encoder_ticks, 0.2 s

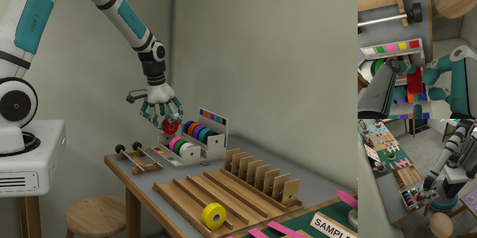R joints -40 18 113 -8 38 -1, 476 323 93, 20 6 -98, 67 72 18, 48, tips 0 -18 143, 25 -8 109, 16 22 109, -30 42 148, -26 -9 108. Torso joints 593. Base. Camera 300 -808 448, 19 94 -28, 98 -18 4
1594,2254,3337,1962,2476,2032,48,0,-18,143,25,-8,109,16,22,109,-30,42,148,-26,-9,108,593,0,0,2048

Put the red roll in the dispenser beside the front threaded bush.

1592,2274,3340,1960,2454,2032,33,0,-13,141,25,-8,109,16,22,109,-26,35,147,-26,-9,108,593,0,0,2048
